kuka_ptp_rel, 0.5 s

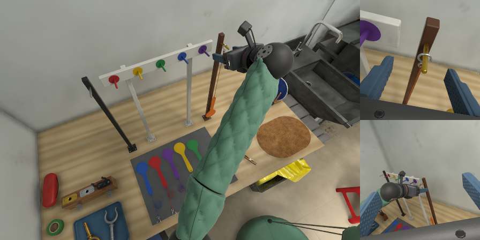R joints 29 77 64 140 92 -98 -141, 291 -501 762, 100 5 -7, 5 -100 -3, 110. L joints 82 -6 -65 94 -145 78 51, 740 -417 483, 67 -54 -50, -63 -78 0, 70. Torso joints 687. Camera 640 105 902, 25 -44 -86, -89 -45 -3

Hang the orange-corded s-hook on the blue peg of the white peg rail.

L: PTP_REL {A1 -0.02, A2 -0.11, A3 -0.06, A4 -0.28, A5 0.05, A6 -0.10, A7 -0.10}
L: GRIP(0.0)
